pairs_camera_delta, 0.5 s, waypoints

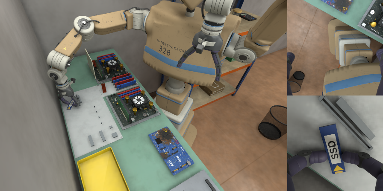R -411 55 949, -3 71 71, 94 26 -22, 19, tips 0 -19 129, 0 17 130. L 202 -92 619, -3 70 71, -85 -39 36, 126, tips 0 75 146, 0 -74 147. Base. Camera 719, 3 -70 -71

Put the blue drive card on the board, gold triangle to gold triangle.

R: position x=+0 y=+1 z=+1 rotation rx=+0.3 ry=-5.6 rz=-5.7 grip=-17 thumb thumb_x=+0 thumb_y=+5 thumb_z=-2 index index_x=+0 index_y=-8 index_z=-4 | L: position x=+0 y=+0 z=+0
